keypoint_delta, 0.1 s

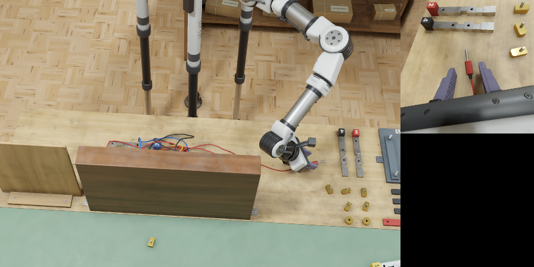R 406 1560 942, 67 71 20, 28 0 -96, 42. Base. Camera 1596, 2 83 55, 100 -3 0

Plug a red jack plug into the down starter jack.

R503504500506500483496500516
